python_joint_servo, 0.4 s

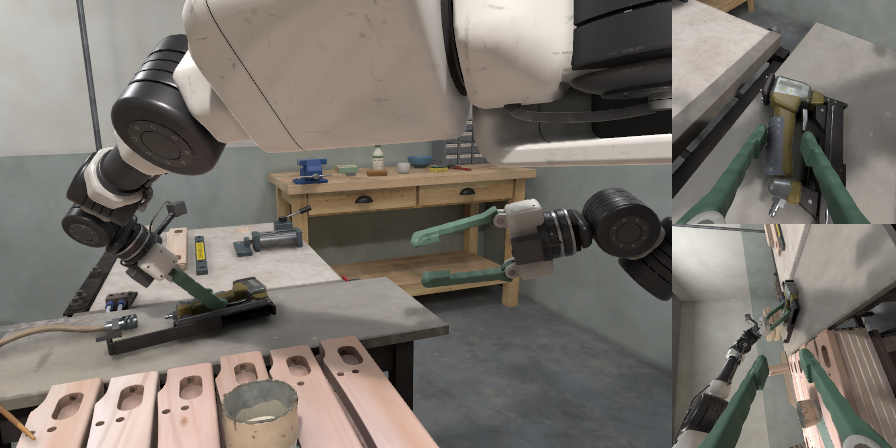R joints 57 10 -83 124 35 -53 -87, 446 170 150, 64 72 -25, -9 -26 -96, 46. L joints -66 144 47 32 -12 69 -122, 754 430 32, 16 -66 -74, -98 -21 -3, 50. Torso joints 423. Camera -82 570 350, 88 -42 -22, -44 -90 -3
right.servo_j([0.993, 0.174, -1.442, 2.163, 0.612, -0.921, -1.520])
right.gripper.move(0.046)
left.servo_j([-1.143, 2.519, 0.828, 0.560, -0.216, 1.201, -2.133])
left.gripper.move(0.050)
torso.move(0.423)

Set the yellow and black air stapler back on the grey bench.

right.servo_j([0.992, 0.174, -1.443, 2.165, 0.615, -0.922, -1.524])
left.servo_j([-1.115, 2.509, 0.814, 0.588, -0.225, 1.195, -2.131])
